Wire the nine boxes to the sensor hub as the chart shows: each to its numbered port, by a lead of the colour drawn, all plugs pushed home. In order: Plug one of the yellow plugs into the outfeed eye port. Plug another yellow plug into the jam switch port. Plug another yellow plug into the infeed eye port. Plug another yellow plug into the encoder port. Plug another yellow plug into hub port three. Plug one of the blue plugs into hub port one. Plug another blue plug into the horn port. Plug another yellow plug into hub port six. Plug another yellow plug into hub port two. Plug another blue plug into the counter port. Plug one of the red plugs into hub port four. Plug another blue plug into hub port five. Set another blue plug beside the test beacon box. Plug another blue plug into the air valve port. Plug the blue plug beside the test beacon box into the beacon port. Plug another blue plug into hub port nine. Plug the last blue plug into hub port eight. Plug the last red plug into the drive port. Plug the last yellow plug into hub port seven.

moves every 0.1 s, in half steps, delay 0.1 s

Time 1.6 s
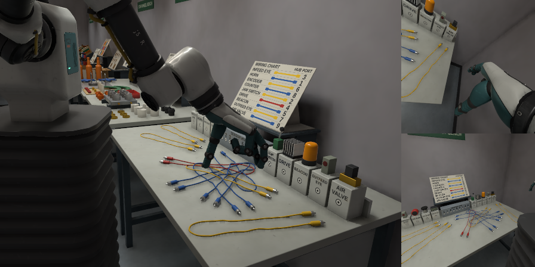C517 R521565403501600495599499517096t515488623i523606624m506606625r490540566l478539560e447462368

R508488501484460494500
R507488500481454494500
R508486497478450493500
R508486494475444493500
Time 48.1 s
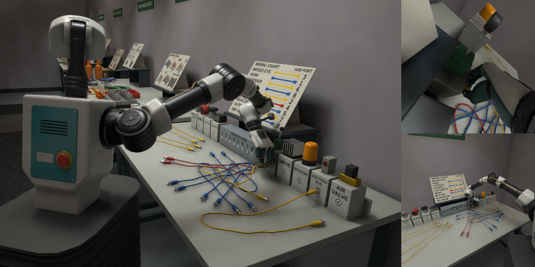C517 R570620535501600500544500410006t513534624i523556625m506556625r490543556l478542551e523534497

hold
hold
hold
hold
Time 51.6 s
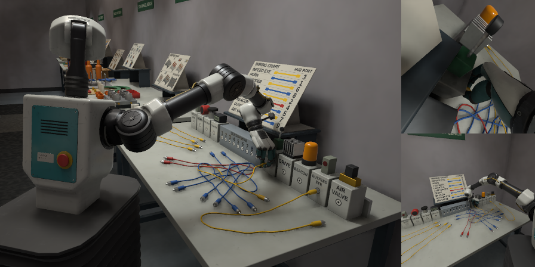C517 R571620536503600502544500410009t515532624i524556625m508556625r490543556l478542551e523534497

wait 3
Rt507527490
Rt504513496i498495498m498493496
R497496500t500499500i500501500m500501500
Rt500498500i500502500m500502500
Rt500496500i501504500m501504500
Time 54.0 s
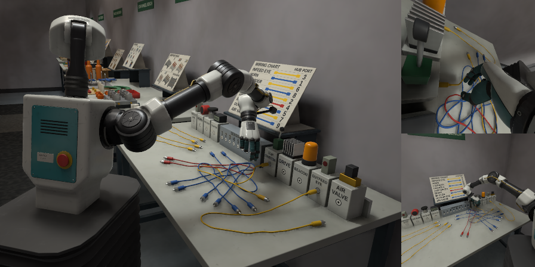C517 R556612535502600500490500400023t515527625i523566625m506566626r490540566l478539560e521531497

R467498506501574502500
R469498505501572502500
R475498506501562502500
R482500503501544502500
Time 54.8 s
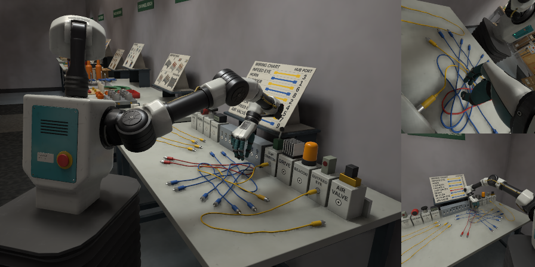C517 R549613537500600499430499428023t515527625i523566625m506566626r490540566l479539560e525538496

hold
B503503499
B508508498
B513514497
B518519495
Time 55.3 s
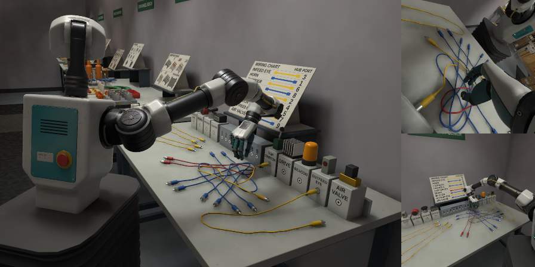C517 R548613538499600500430499428023t515527625i523566625m506566626r490540566l479539560e524538497

B523524494
B528529493
B532534491
B536537490
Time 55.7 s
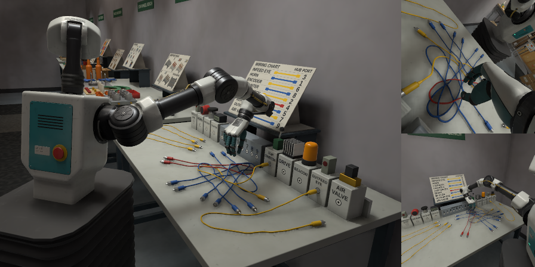C517 R542612547499600500429499429023t515527625i523566625m506566626r490540566l479539560e517538507

B540541490
B543544489
B545547488
B547548488
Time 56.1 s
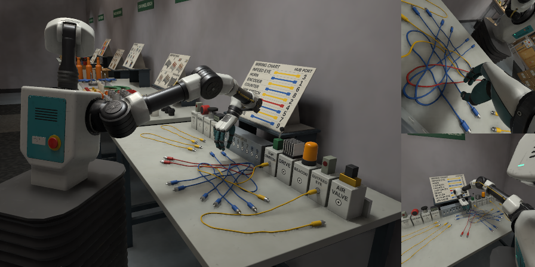C517 R530613566499600500427499432023t515527625i523566625m506566626r490540566l479539560e506538524

B550550487
B550551487
B550551487
B551552487
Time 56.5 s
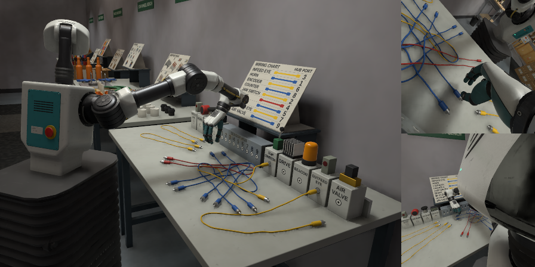C517 R520613585499600499425499434023t515527625i523566625m506566626r490540566l479539560e493538546

B549551487
B547549487
B547548487
B544545488
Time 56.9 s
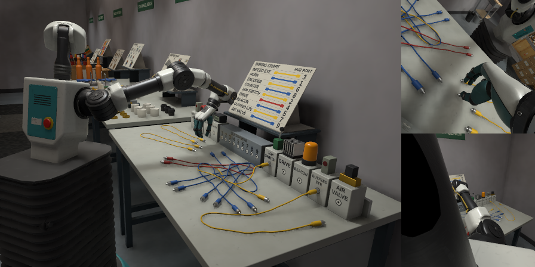C517 R509612606499600499422499437023t515527625i523566625m506566626r490540566l479539560e481538568

B540542490
B538539491
B534535491
B530531492
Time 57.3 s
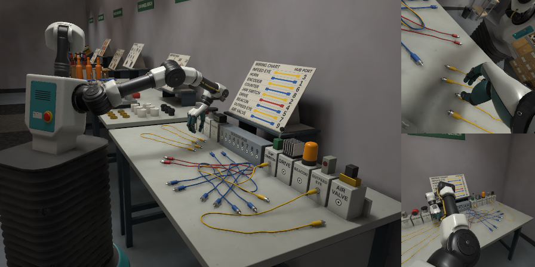C517 R501612624499600500420499440023t515527625i523566625m506566626r490540566l479539560e471538587

B525526493
B520521494
B515516496
B510510498
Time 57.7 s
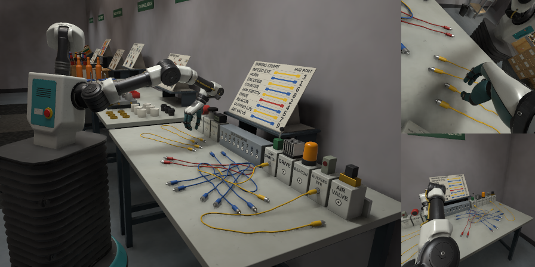C517 R495613637499600500419499442023t515527625i523566625m506566626r490540566l479539560e465538600

B505505499
hold
hold
hold
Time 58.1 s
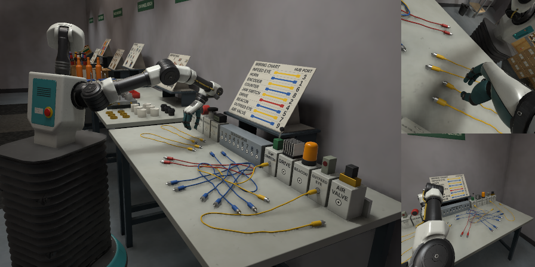C517 R495613639499600500418499442023t515527625i523566625m506566626r490540566l479539560e464538603

hold
R500520490
R504546475
R508570465
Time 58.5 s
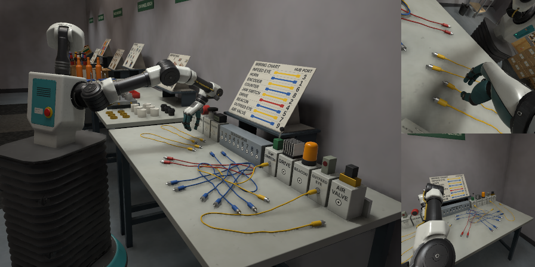C517 R495615638499600499419499442023t515527625i523566625m506566626r490540566l479539560e464538603

R509574467502500499500
R505558479
R500532493
R497510500
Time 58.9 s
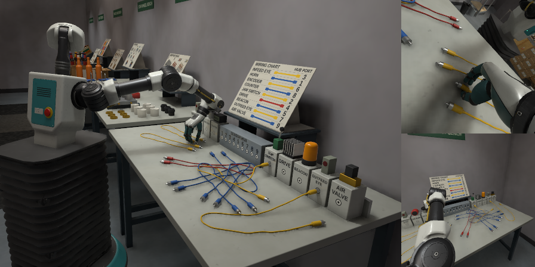C517 R497629633499600500419500442023t515527625i523566625m506566626r490540566l479539560e467545601

hold
Rt499500500
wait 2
Rt499505500i500496500m500495500
hold
Rt499505500i500496500m500495500
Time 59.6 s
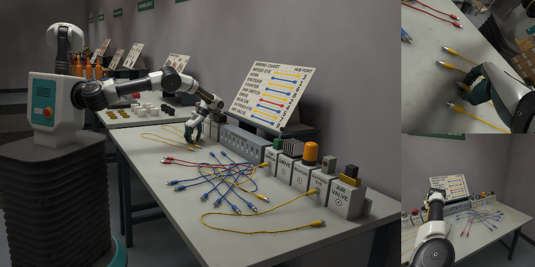C517 R497629633500600500419500442022t516528625i523565625m506565626r490540566l479539560e467546602

Rt499506499i500496500m500494499
Rt499507499i500496500
Ri500495500m500495500
Rt500501499i500495500m500501500
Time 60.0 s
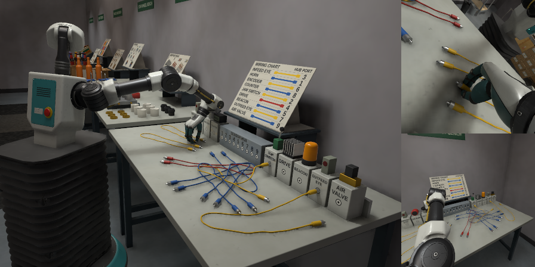C517 R497629633500600501419501442013t515531625i523560625m506559625r490540566l479539560e467545602

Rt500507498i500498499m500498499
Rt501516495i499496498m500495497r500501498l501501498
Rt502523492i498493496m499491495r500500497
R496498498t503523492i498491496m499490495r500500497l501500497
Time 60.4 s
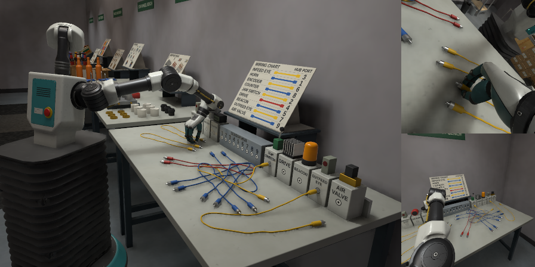C517 R497629633500600501419500442011t515532624i524558625m507558625r490540565l479539559e467546602

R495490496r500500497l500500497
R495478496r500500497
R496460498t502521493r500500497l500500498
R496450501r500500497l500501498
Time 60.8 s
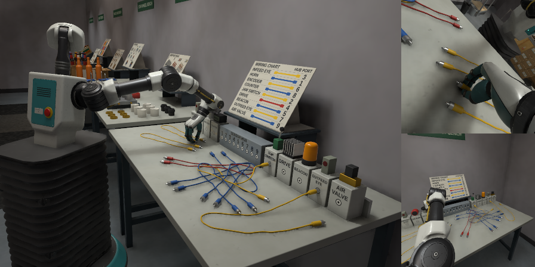C517 R497629633500600500419500442009t515533624i523558625m506557625r490540562l479540556e467545601

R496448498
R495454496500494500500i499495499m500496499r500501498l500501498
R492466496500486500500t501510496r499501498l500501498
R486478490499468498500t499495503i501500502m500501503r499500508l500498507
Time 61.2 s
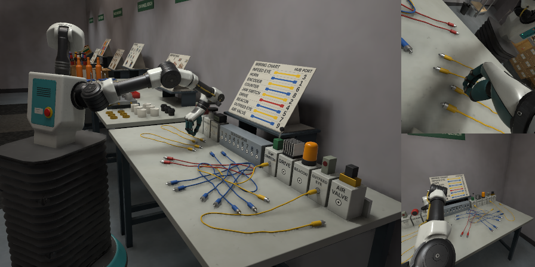C517 R497619633500600501419500441000t516545621i523554623m506551622r491540558l479541553e466540599

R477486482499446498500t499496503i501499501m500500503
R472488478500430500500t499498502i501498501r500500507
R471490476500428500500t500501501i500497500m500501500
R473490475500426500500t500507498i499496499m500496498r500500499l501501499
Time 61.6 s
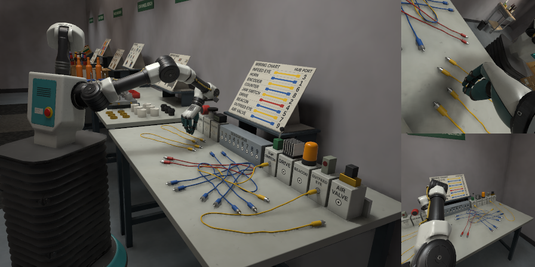C517 R493616630500600501443501418000t515541624i524553625m506551625r490540566l478539560e464533597

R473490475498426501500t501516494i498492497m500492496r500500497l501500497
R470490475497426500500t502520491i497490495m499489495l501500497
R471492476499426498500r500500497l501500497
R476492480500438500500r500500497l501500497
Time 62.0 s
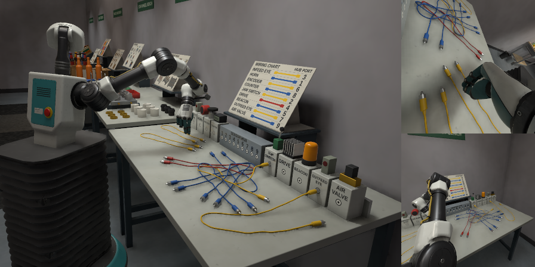C517 R488615625500600500492500400000t516544623i523551625m506549624r490540564l479539558e461525591

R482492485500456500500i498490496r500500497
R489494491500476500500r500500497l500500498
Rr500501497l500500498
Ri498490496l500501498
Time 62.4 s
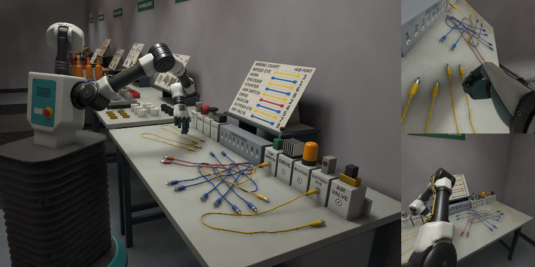C517 R485614622500600500526500404000t515545623i523551625m505548624r490540560l479539554e460521584

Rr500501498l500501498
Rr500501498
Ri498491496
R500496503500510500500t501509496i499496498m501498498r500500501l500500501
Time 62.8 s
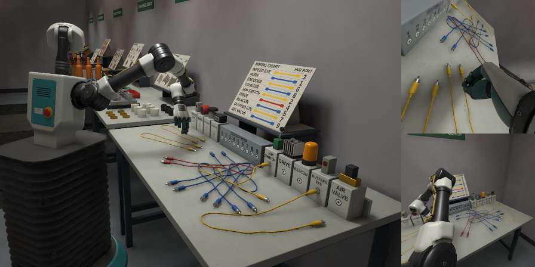C517 R485614622500600500527500404000t515545623i523551625m505548624r490541557l479540552e460521584

R502496510500522500500t500494500i500507500m501509500r500499506l500500503
R508494521500542500500t500484501i501513501m501515501r500499505l500499507
R513494530500562500500t500484501i501512500m501515501
R517492535500572500500i500508500r500500502
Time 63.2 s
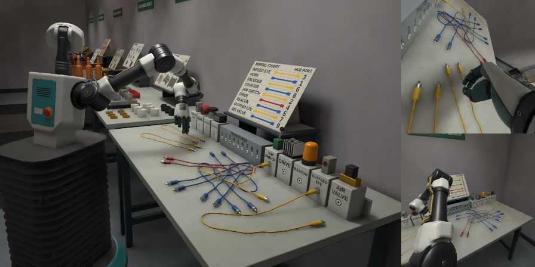C517 R486614624500600500512500401002t515539623i524557625m506556624r490540561l478540555e460522588

R517492535500572500500i499504500r500500502
R517492535500574500500r500500502l501500501
R516492533500574500500r500500502
R514492534502574499500r500500502
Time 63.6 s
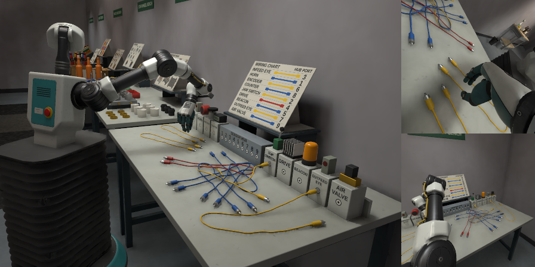C517 R490613632500600499455499411022t516528624i524566625m507566625r490540564l479539559e461528598

R513492532502568499500
R510494525502552499500
R506496515500534500500
R502496506500518500500
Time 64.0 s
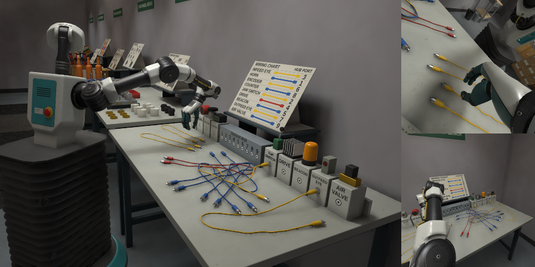C517 R493612638500600500422500437023t516528624i524566625m507566625r490540566l479539560e463535602

hold
R496496498502500499500
R496496498
hold
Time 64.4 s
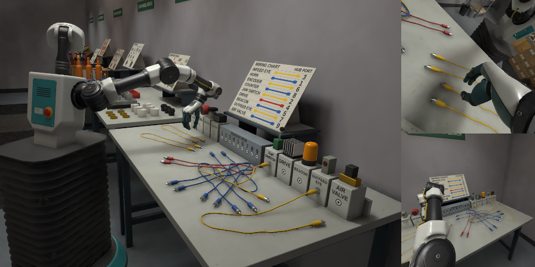C517 R493612639500600500419500441023t516528624i524566625m507566625r490540566l479539560e464537602

hold
R505522489500498500500
R513548476
R518570470500498500500
